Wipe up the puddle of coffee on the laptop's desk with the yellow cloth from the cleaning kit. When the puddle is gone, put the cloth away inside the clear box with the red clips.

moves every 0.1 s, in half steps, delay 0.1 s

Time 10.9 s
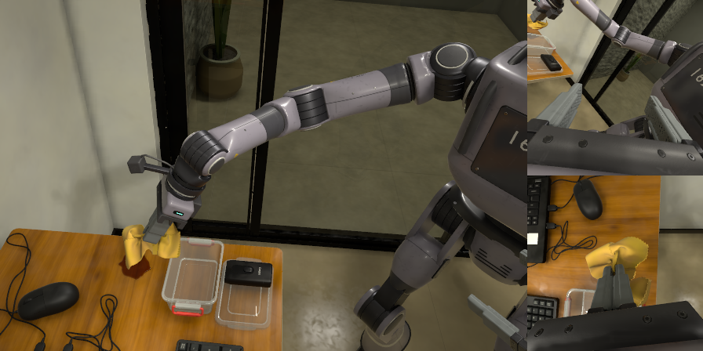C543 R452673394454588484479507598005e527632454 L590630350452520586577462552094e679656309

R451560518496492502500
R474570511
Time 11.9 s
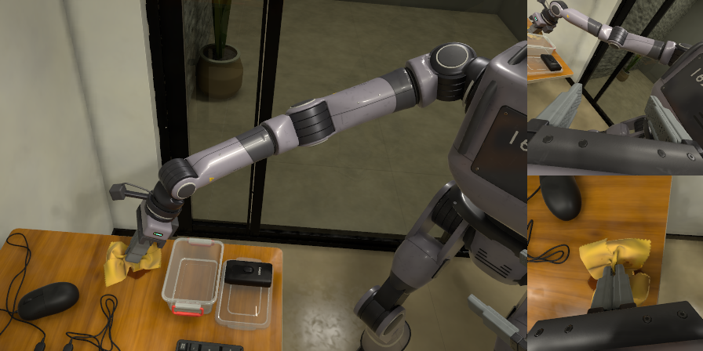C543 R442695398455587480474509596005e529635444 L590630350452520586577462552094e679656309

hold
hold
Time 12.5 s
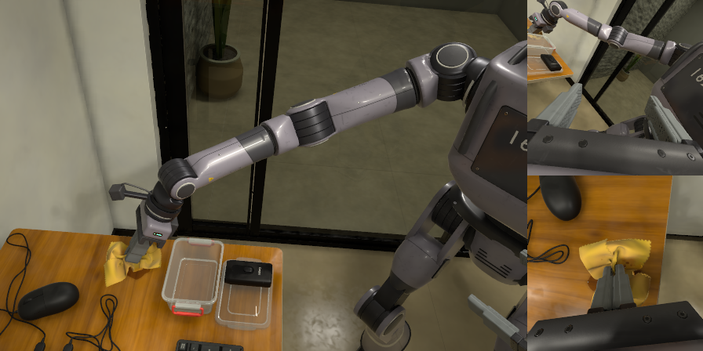C543 R442695398455587480473509596005e529634443 L590630350452520586577463552094e679656309

R504504510
R510506506498500500500
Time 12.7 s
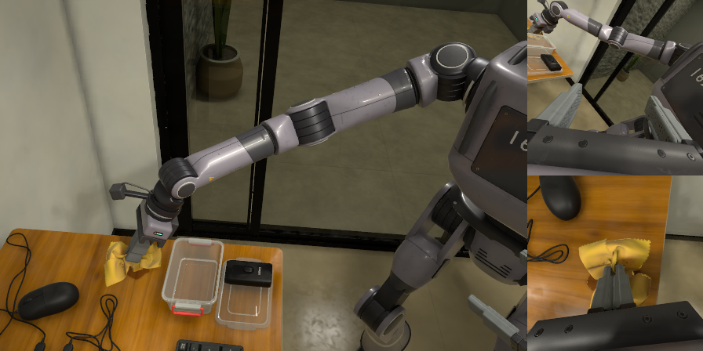C543 R442695399455587479473509596005e529635444 L590630350452520586577462552094e679656309

R516506497
R518506489500500500500
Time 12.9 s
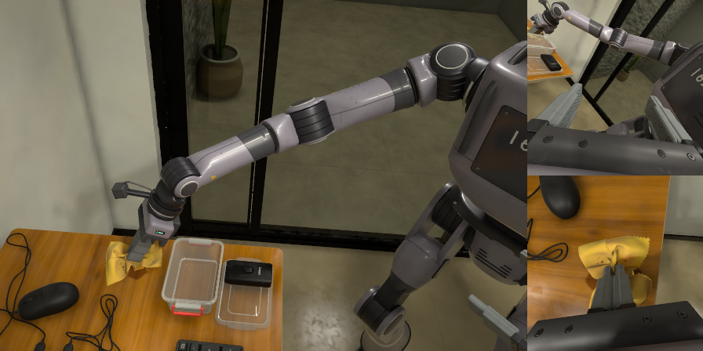C543 R443695399454586479473510596005e529636447 L590630350452520586577462552094e679656309

R515506481
R511506472
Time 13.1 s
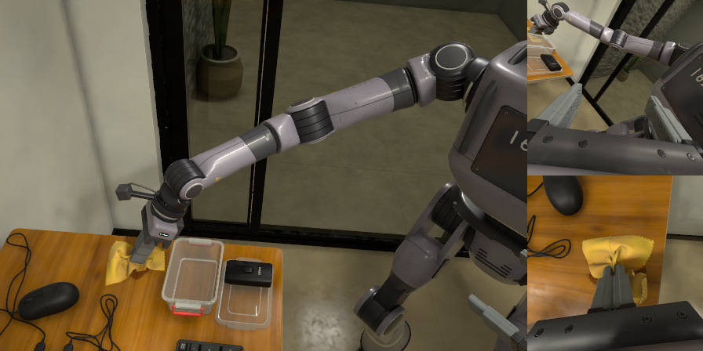C543 R445695398453586479474509596005e529637449 L590630350452520586577463552094e679656309

R505506466498500500500
R497506466
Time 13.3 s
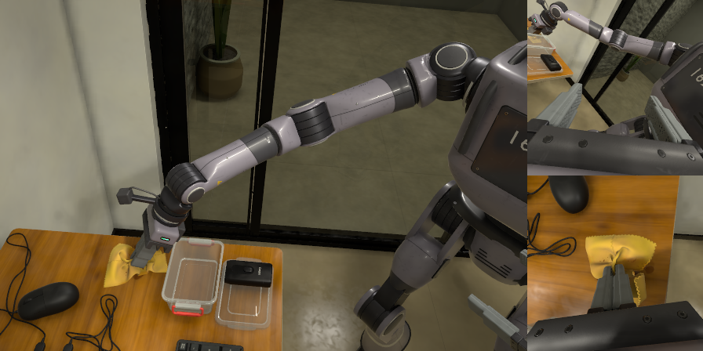C543 R446695395454586479474509596005e530637448 L590630350452520586577463552094e679656309

R487506468496502502500
R477504479494506506500
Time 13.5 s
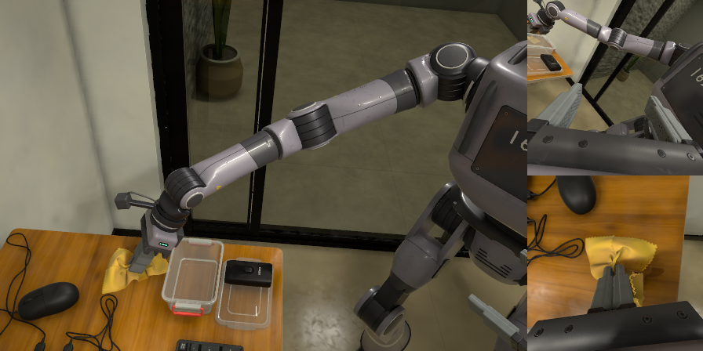C543 R445695392453586478474510596005e530636444 L590630350452520586577463552094e679656309

R470502495492506512500
R468502511491502516500
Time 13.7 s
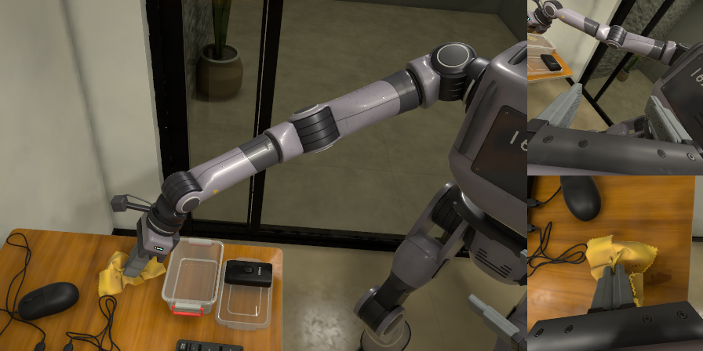C543 R442695390450584477476512596005e530634438 L590630350452520586577463552094e679656309

R469502523495500516500
R475504529498500510500
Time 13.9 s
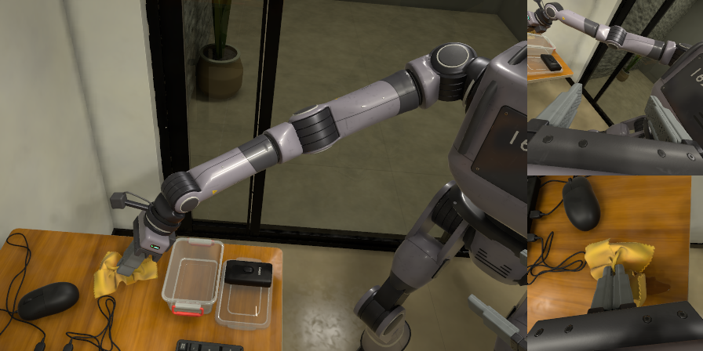C543 R439695391445580475476514596005e530634438 L590630350452520586577463552094e679656309

R479504533500500506500
R483504539
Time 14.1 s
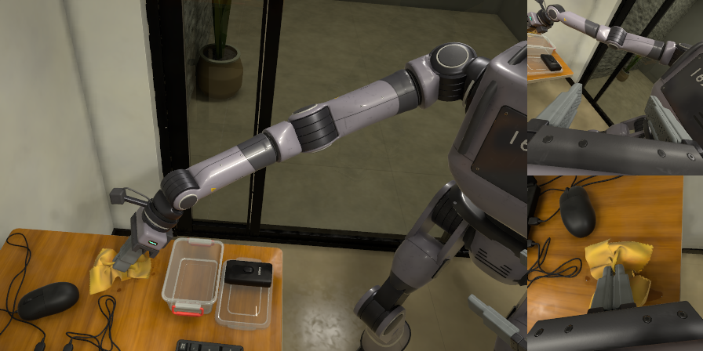C543 R437695394443578474475513596005e530635440 L590630350452520586577463552094e679656309

R489506540502500498500
R497508540502500494500
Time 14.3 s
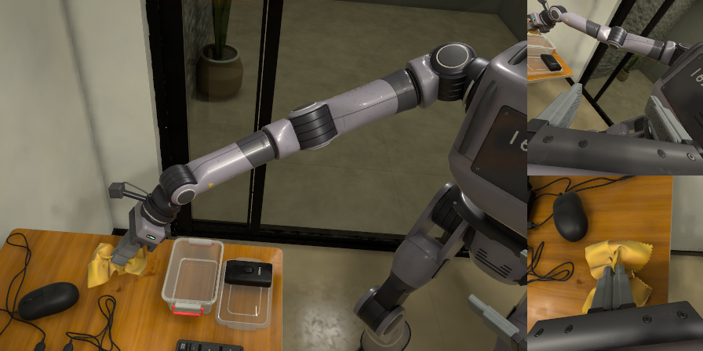C543 R435695397442578474475513596005e530635441 L590630350452520586577463552094e679656309

R503508540504500494500
R510510542504500494500
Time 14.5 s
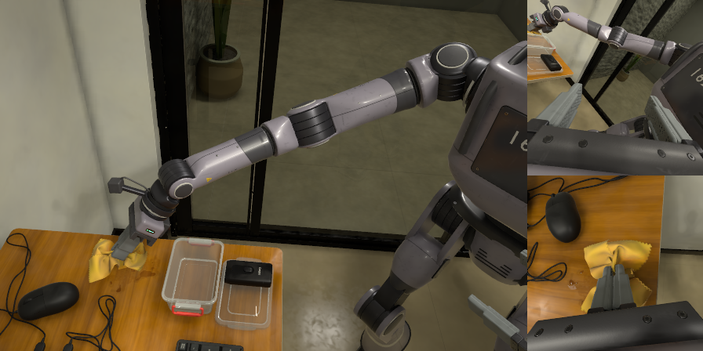C543 R435695401444579475475513596005e529635443 L590630350452520586577462552094e679656309

R519510535504500492500
R529512523504500490500
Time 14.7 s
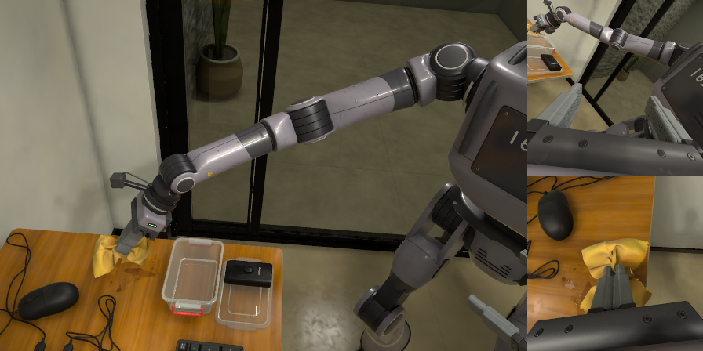C543 R436695405445580475475512596005e529636448 L590630350452520586577463552094e679656309

R536512509504500490500
R538512497504500492500
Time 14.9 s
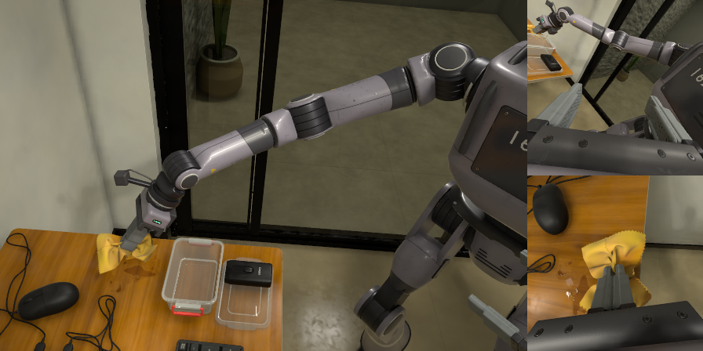C543 R439695406447582476475512596005e529638453 L590630350452520586577463552094e679656309

R535512485502498492500
R531512477502498492500
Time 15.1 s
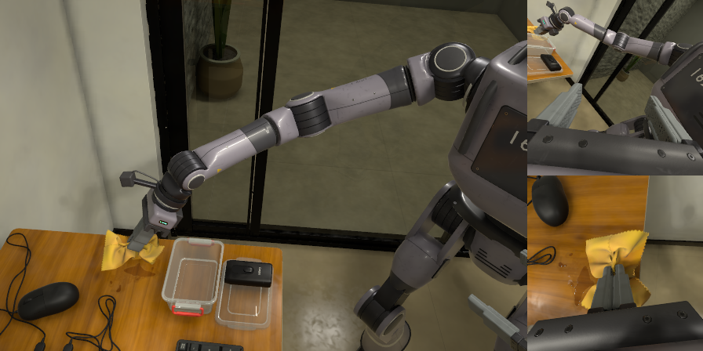C543 R442695405448583477476511596005e530639457 L590630350452520586577463552094e679656309

R529510471502500492500
R525510465502500492500
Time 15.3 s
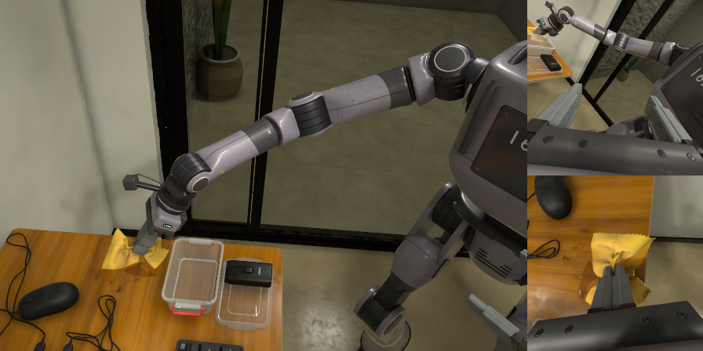C543 R445695403450584478476511596005e530639458 L590630350452520586577463552094e679656309

R519510461
R513508460500498494500
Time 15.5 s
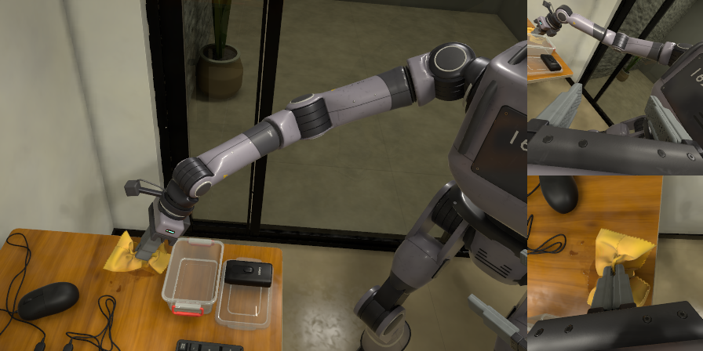C543 R447695400452585479476511597005e530639456 L590630350452520586577463552094e679656309

R509508460500500494500
R501506462500500494500
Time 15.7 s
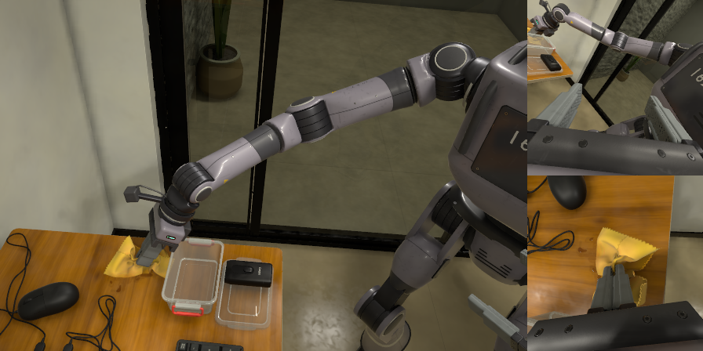C543 R448695396453586479476511596005e530639453 L590630350452520586577463552094e679656309

R495506462
R485506467
